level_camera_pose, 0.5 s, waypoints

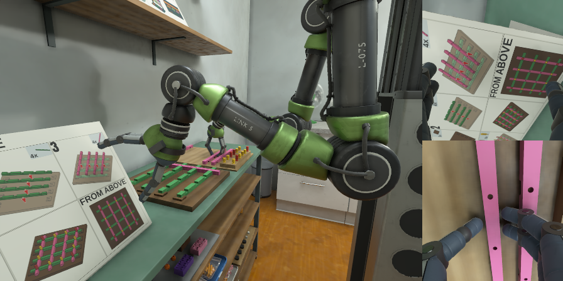R 24 309 1129, 0 100 0, 91 0 -40, 22, tips 0 -21 146, 12 19 147, -12 19 147. L -193 170 477, -81 56 17, 55 83 -12, 126, tips 0 75 145, 12 -74 147, -12 -74 147. Base. Camera 336, 0 21 98, 100 0 0
R506577532500600500591500460022t500500500i500500500m500500500 L452542369419556517555583488126t500500500i500500500m500500500 B500500500

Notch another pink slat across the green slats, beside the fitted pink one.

R506577532500600500592500460000t500507499i500494499m500494499 L452542369420557517555582488126
